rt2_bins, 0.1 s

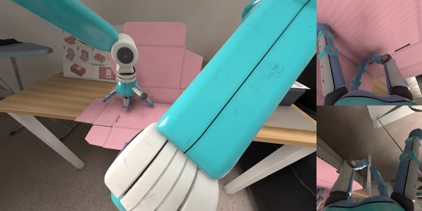R 229 67 729, 16 31 -94, -39 89 22, 7, tips 0 -10 123, 95 0 109, 0 10 123, -94 0 111. L 499 137 756, 10 14 -98, -99 -5 -11, 7, tips 0 10 123, 96 0 109, 0 -11 123, -96 0 108. Base. Head 2 40. Camera 161 3 1036, 77 3 -64, 4 -100 0

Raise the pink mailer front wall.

0 123 137 115 137 127 128 240 128 128 128 128 128 128 128 128 128 128 128 128 128 128 128 128 128 128 217 128 128 128 128 128 128 128 128 128 128 128 128 128 128 128 128 128
